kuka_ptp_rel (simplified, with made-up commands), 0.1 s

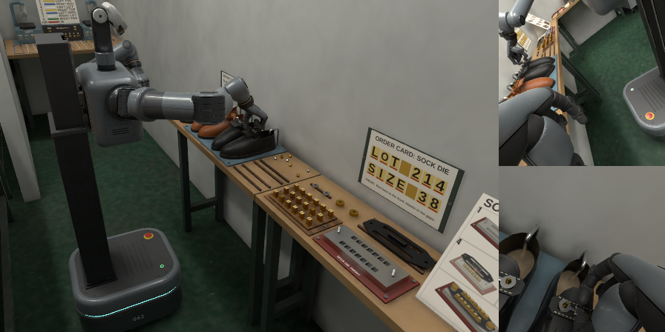R joints 77 77 -80 125 60 -66 84, 571 -163 865, -7 9 -99, 99 -13 -9, 4, tips 17 31 108, 25 57 109, 6 45 65, -13 42 58. L joints -43 54 61 129 120 -104 -67, 250 441 876, 2 0 -100, -21 98 0, 45, tips 17 -4 124, 27 -88 125, 6 -44 75, -13 -40 66. Torso joints 509. Base. Camera -140 -1425 1485, 42 77 -48, 88 -47 3

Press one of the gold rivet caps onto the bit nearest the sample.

R: GRIP(13.2)
R: SET_thumb({thumb_x 0.0, thumb_y 1.1, thumb_z -0.1})
R: SET_middle({middle_x 0.0, middle_y 1.0, middle_z 1.1})
R: SET_ring({ring_x 0.0, ring_y 0.0, ring_z 1.0})
L: GRIP(44.7)
